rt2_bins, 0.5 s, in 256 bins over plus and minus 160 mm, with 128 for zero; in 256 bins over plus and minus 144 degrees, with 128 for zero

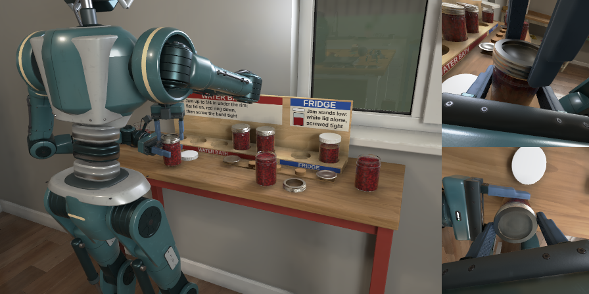R 321 7 113, -2 0 -100, 39 -92 -1, 72. L 320 -1 62, 3 -98 -18, -100 -2 -1, 67. Base. Camera -659 -739 531, 82 45 -36, 47 -88 -5

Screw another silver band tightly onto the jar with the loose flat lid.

0 128 127 127 128 128 75 113 129 128 128 128 128 135 122 128 128 128
